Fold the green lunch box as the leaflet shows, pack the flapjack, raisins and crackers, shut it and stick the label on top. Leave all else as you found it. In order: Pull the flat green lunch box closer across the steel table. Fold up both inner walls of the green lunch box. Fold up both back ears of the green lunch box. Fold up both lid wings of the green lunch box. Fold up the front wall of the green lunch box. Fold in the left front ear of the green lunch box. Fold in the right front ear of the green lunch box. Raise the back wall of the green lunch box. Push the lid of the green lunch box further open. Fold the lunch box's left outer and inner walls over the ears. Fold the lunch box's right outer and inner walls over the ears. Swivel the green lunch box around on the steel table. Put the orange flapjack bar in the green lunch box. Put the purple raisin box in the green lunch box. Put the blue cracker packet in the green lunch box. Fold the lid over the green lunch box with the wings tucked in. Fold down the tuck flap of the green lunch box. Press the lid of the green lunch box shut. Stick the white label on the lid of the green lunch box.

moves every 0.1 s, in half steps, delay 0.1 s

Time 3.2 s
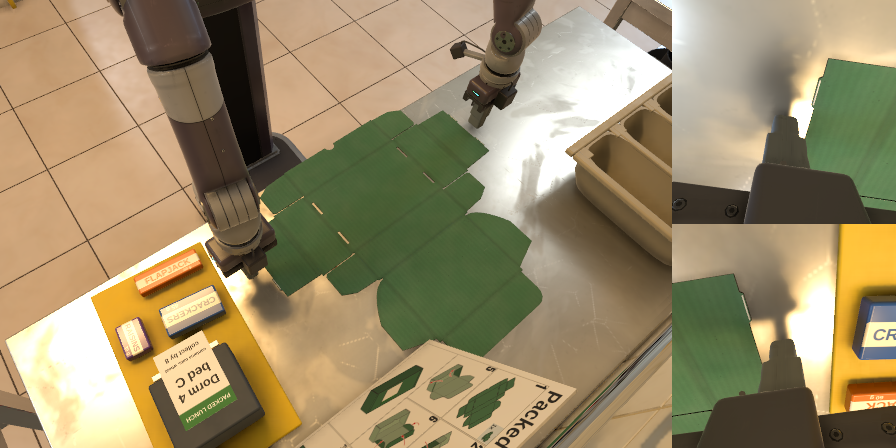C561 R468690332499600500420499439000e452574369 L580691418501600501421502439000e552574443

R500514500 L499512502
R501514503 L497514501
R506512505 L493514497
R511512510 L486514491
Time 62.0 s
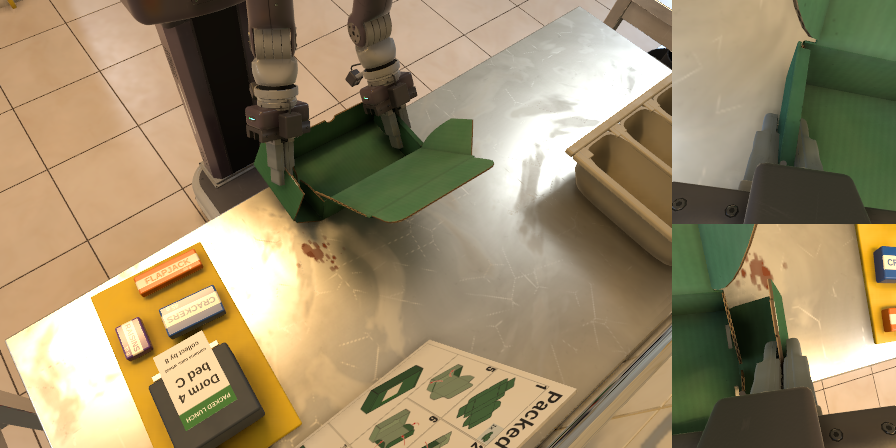C561 R481672368502582443421467449006e473556405 L540689402534579449416500445014e518575438

hold
hold
R499502502502500496540
R488514506518502482540
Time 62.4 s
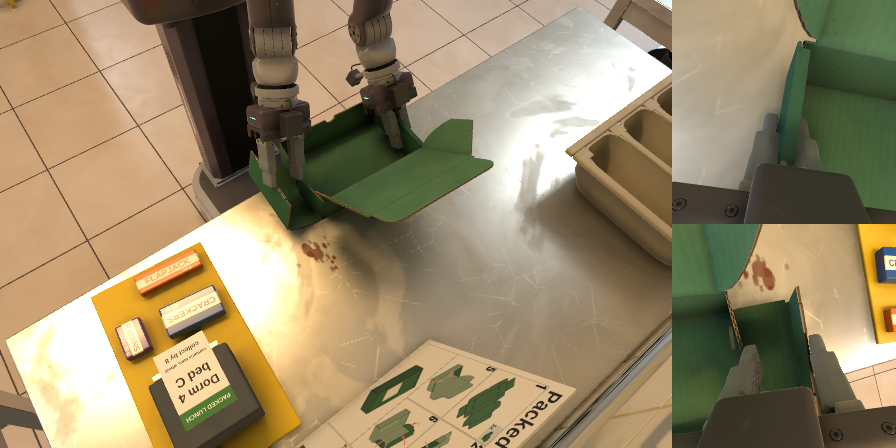C561 R482672368503582443420468449059e473556406 L540689402533579449416500446014e518575438

R474526512533502467520
R466532515541502460500
R474530512546502460500
R489524508547500463500
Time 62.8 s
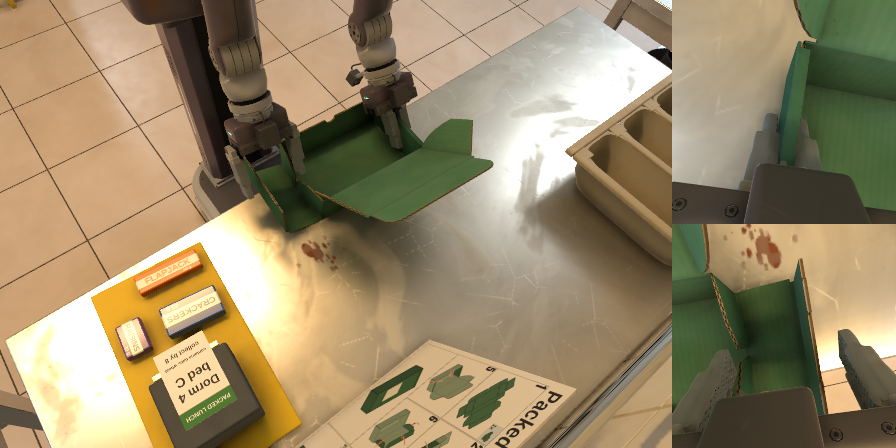C561 R477678371523590463416500446094e462557399 L540689402533579449416500446014e518575438

R498518504546496464500
R501518503546494460500
R499520502548494456500
R500516504542494463500
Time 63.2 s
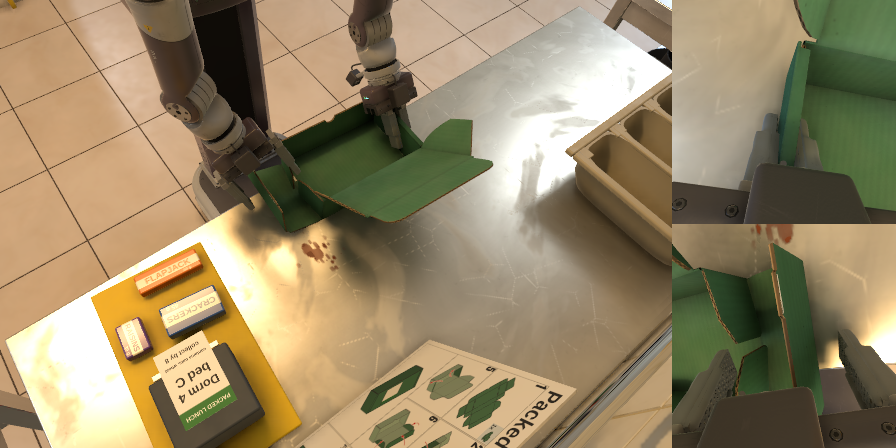C561 R477682371550587494423540451094e448562382 L540689402533579449416500446014e518575438

R505508509524496478500
R517500515508498493500
R532494522
R534484521501500498500
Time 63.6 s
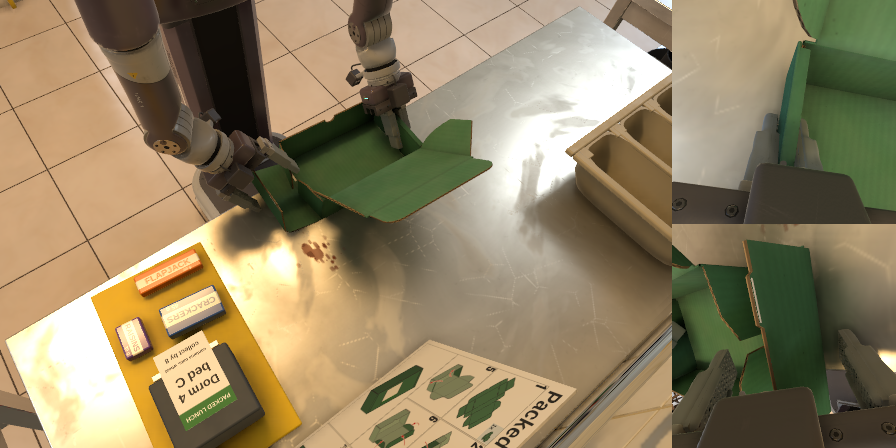C561 R479683374561579508431558457094e442569372 L540689402533579449416500446014e519575438

R524470514503500493500
R519458511507500490500
R520456514508500488500
R525460517509498486500
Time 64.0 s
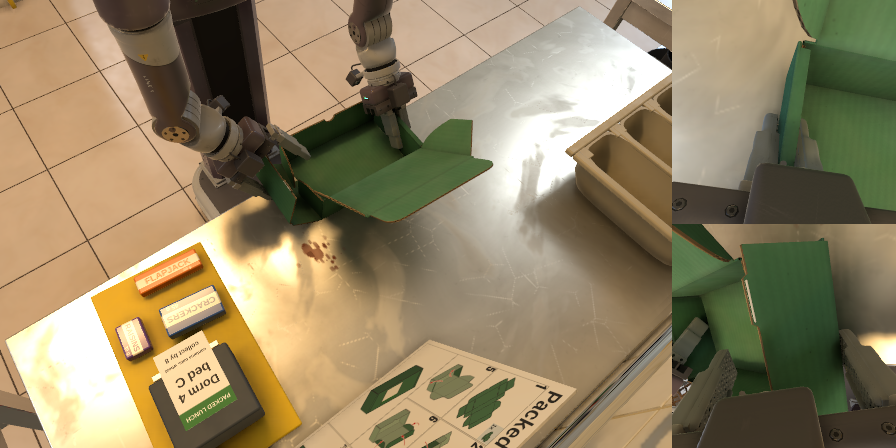C561 R484677376564576510433562459094e445565375 L540689402533579449416500446014e518575438

R531466519509498486500
R533472518506500487500
R535478519506500487500
R525494517504500491487
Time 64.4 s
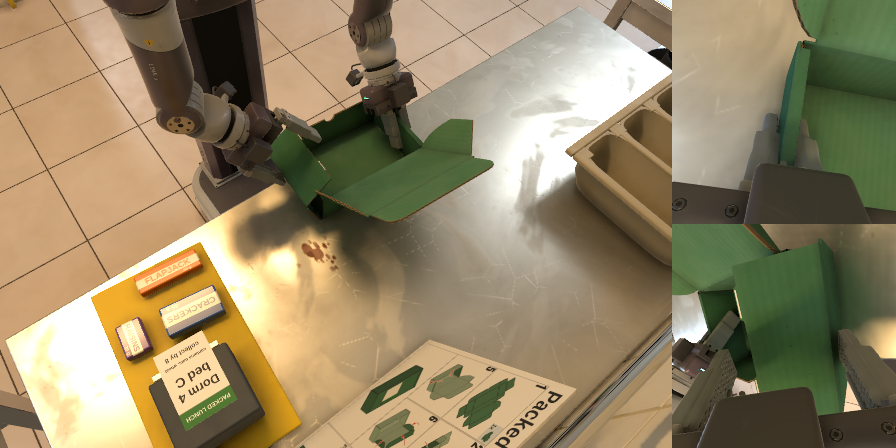C561 R490670380571569514439570462094e446561376 L540689402533579449416500446014e518575438

R506516505500500500500
R503532495484504515477
R513538486459512534500e563488548
R521540484443516546493
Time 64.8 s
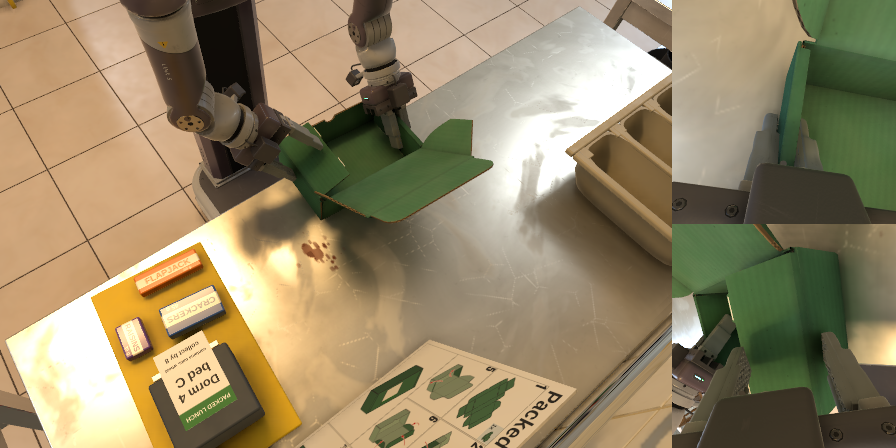C561 R492674380568573508435564459066e450563378 L540689402533579449416500446014e518575438

R517544484439514548500
R510542483444510542487
R502536481451508532500
R501536479458506522487
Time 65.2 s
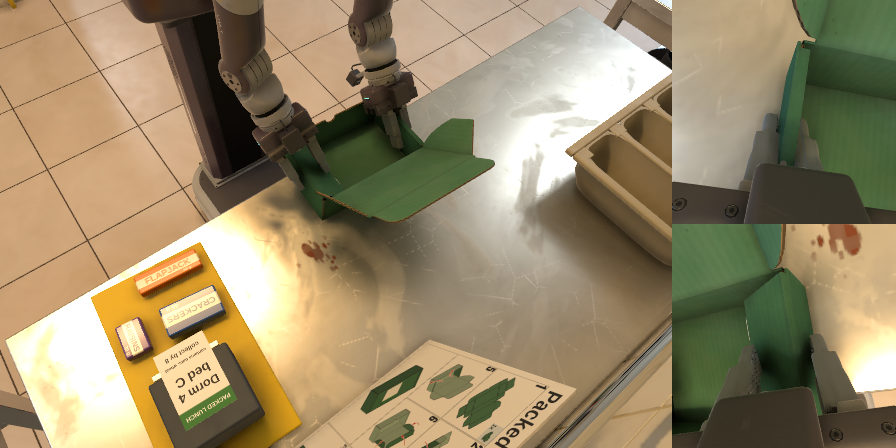C561 R495682376541586469417520447047e467563395 L540689402534579449416500445014e518575437

R497528479467504513500
R496524480473502509496
R486514482474500512497
R481510484476500517500
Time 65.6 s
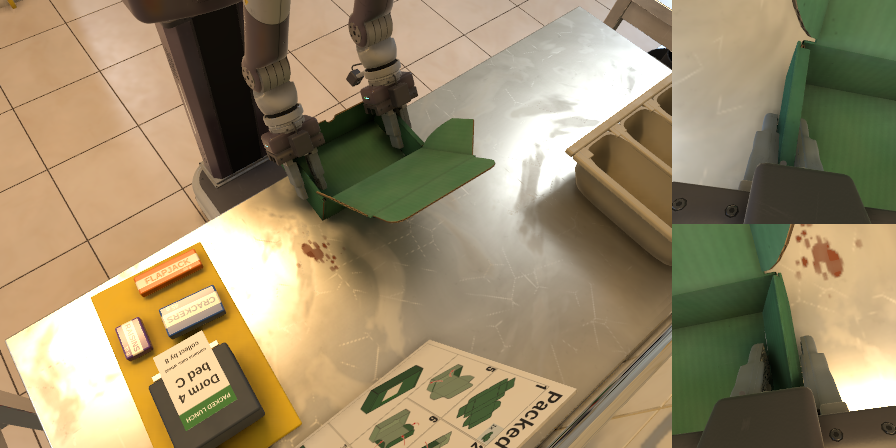C561 R494688372531580448415499447031e476572401 L540689402533579449416500445013e518575437

R483514490482500520500
R486520491487502518500
R489524495
R492526494495500502500
